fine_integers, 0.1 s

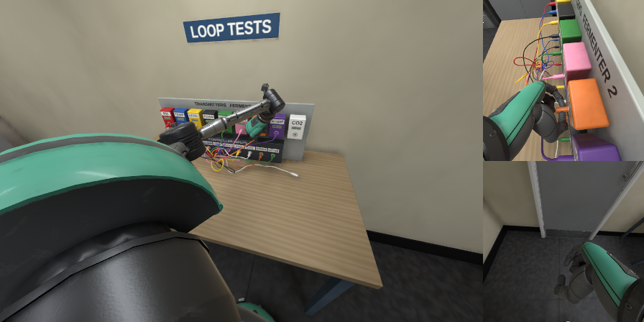R 421 -416 173, 37 27 -89, 26 -95 -18, 11, tips 18 29 107, 18 65 108, 7 44 74, -10 40 66, -22 39 59. L 544 553 171, 52 17 -83, 71 -63 31, 0, tips 13 -37 106, 20 -57 109, 6 -45 62, -10 -43 56, -22 -42 51. Base. Head 52 37. Camera 87 68 559, 45 63 -64, 78 -62 -6
42081,-41566,17321,-28269,-3140,-5972,1060,1802,2874,10678,1751,6475,10800,667,4393,7369,-960,4043,6598,-2159,3931,5909,54432,55251,17105,26279,13064,8716,0,1293,-3653,10620,1977,-5681,10856,644,-4544,6231,-989,-4324,5578,-2185,-4207,5075,0,0,0,9013,6434

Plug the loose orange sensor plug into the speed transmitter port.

42079,-41578,17299,-28268,-3140,-5968,1072,1844,2874,10678,1761,6434,10792,666,4383,7325,-961,4027,6575,-2139,3933,5912,54095,54962,17174,26264,13048,8718,0,1843,-4405,10271,2033,-4783,10409,646,-4465,6283,-999,-4345,5564,-2120,-4126,5156,12,7,-1,8988,6434
